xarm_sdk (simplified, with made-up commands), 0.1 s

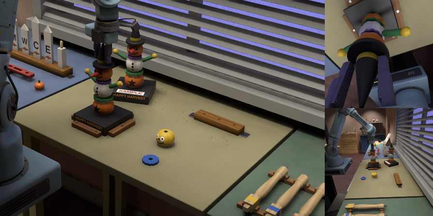R 479 0 215, 0 0 -100, -18 -98 0, 38. Camera -616 -949 817, 73 50 -46, 58 -81 5
arm.set_servo_cartesian([478.6, 0.0, 215.2, 180.0, 0.0, -10.5])
arm.set_gripper_position(445)

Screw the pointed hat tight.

arm.set_servo_cartesian([479.2, 0.8, 215.2, 180.0, 0.0, -10.3])
arm.set_gripper_position(492)
